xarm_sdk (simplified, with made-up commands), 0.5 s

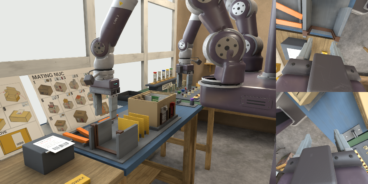R 370 -234 156, 0 0 -100, 90 -43 0, 70. L 393 356 151, 0 -1 -100, -100 -8 0, 56. Base. Camera -120 855 379, 58 -78 -21, -80 -60 -1
right.set_servo_cartesian([370.0, -234.1, 156.0, -179.8, 0.1, 64.4])
right.set_gripper_position(635)
left.set_servo_cartesian([393.3, 356.4, 150.6, -179.9, -0.3, -85.6])
left.set_gripper_position(504)
base.move(0.0, 0.0, 0.0)

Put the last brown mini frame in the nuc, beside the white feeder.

right.set_servo_cartesian([370.1, -234.0, 156.0, -179.8, 0.1, 64.4])
left.set_servo_cartesian([395.1, 354.3, 102.5, -180.0, 0.4, -85.6])
left.set_gripper_position(558)
base.move(0.0, 0.1, 0.0)
